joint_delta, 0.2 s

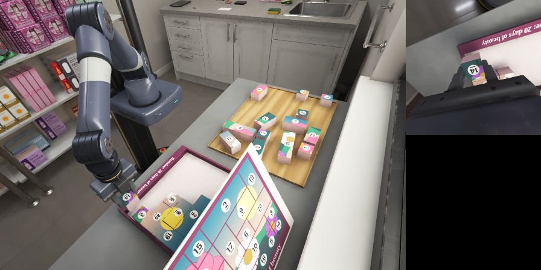R joints 50 52 65 0 63 133, 417 -426 94, 0 0 -100, 4 100 0, 42. Torso joints 556. Base. Camera 843 -542 653, -46 55 -69, 82 56 -10

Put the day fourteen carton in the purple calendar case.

R501514492505500497490 B500500500
